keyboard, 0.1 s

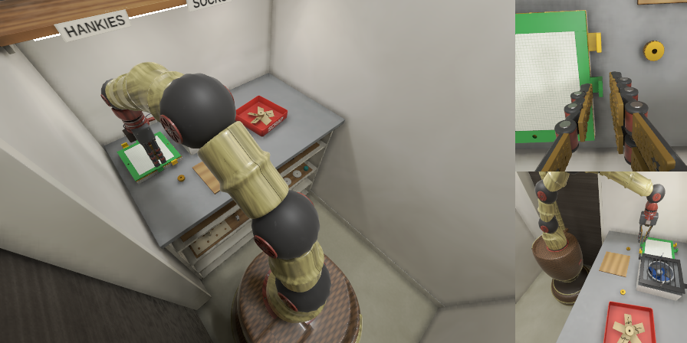R -380 621 524, 0 100 1, 66 0 -76, 20. Base. Camera 1512, 0 80 60, 100 -1 0

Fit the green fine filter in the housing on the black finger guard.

> a1 f1 s1
